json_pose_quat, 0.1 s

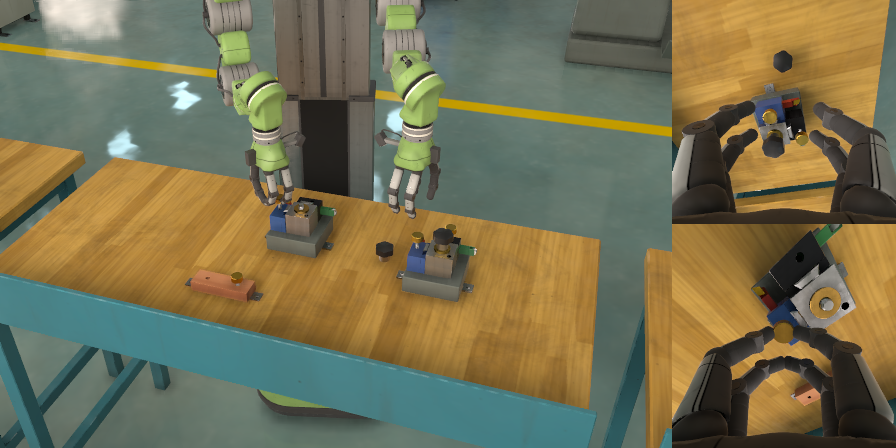R 387 -79 115, 0 0 -100, 78 63 0, 17, tips 18 -17 146, 18 17 146, -18 5 141, -18 -5 140. L 476 232 175, 0 0 -100, -88 48 0, 64, tips 19 40 147, 18 -40 147, -18 -40 147, -18 40 147. Base. Camera 1732 171 991, -82 -7 -57, -7 100 -2
{"right": {"position": [0.387, -0.079, 0.115], "rotation": [0.001, -0.430, -0.903, -0.001], "gripper": 0.017, "thumb": [0.018, -0.017, 0.146], "index": [0.018, 0.017, 0.146], "middle": [-0.018, 0.005, 0.141], "ring": [-0.018, -0.005, 0.140]}, "left": {"position": [0.476, 0.232, 0.175], "rotation": [0.000, -0.509, 0.861, -0.001], "gripper": 0.064, "thumb": [0.019, 0.040, 0.147], "index": [0.018, -0.040, 0.147], "middle": [-0.018, -0.040, 0.147], "ring": [-0.018, 0.040, 0.147]}, "base": [0.000, 0.000, 0.000]}

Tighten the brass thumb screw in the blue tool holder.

{"right": {"position": [0.378, -0.082, 0.115], "rotation": [0.001, -0.649, -0.761, -0.001], "gripper": 0.003, "thumb": [0.018, 0.015, 0.127], "index": [0.018, -0.027, 0.115], "middle": [-0.018, -0.024, 0.121], "ring": [-0.018, 0.023, 0.121]}, "left": {"rotation": [0.001, -0.509, 0.861, -0.001]}}
